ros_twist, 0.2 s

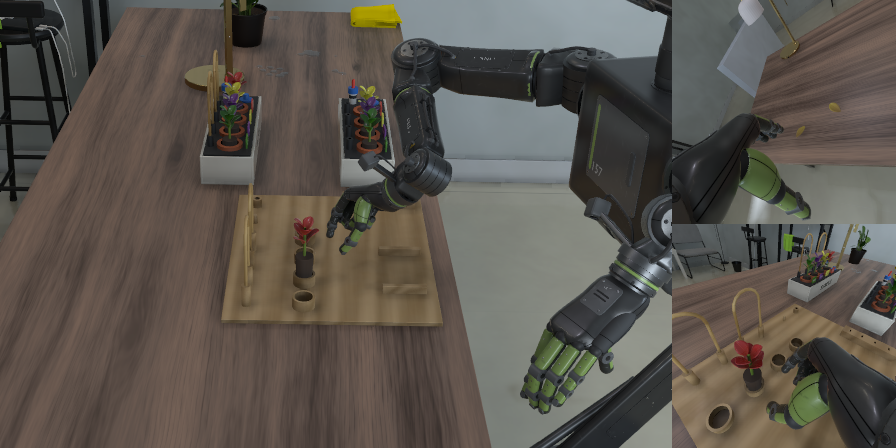R 484 -223 97, 50 9 -86, 15 -99 -1, 28, tips 15 17 124, 15 77 126, 7 44 74, -10 41 66, -21 39 60. L 368 422 258, 0 0 -100, -96 -26 0, 96, tips 15 12 123, 21 -106 124, 4 -106 125, -13 -107 122, -28 -104 102. Base. Camera 899 1297 1008, -23 -84 -49, -97 24 3

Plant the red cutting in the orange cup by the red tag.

right_twist: {linear: {x: 0.000, y: 0.000, z: 0.000}, angular: {x: 0.00, y: 0.00, z: 0.00}}
right_gripper: {position: 0.029}
right_thumb: {thumb_x: 0.000, thumb_y: 0.000, thumb_z: 0.000}
right_index: {index_x: 0.000, index_y: 0.000, index_z: 0.000}
right_middle: {middle_x: 0.000, middle_y: 0.000, middle_z: 0.000}
right_ring: {ring_x: 0.000, ring_y: 0.000, ring_z: 0.000}
right_little: {little_x: 0.000, little_y: 0.000, little_z: 0.000}
left_twist: {linear: {x: 0.000, y: 0.000, z: 0.000}, angular: {x: 0.00, y: 0.00, z: 0.00}}
left_gripper: {position: 0.096}
left_thumb: {thumb_x: 0.000, thumb_y: 0.000, thumb_z: 0.000}
left_index: {index_x: 0.000, index_y: 0.000, index_z: 0.000}
left_middle: {middle_x: 0.000, middle_y: 0.000, middle_z: 0.000}
left_ring: {ring_x: 0.000, ring_y: 0.000, ring_z: 0.000}
left_little: {little_x: 0.000, little_y: 0.000, little_z: 0.000}
cmd_vel: {linear: {x: 0.000, y: 0.000}, angular: {z: 0.00}}
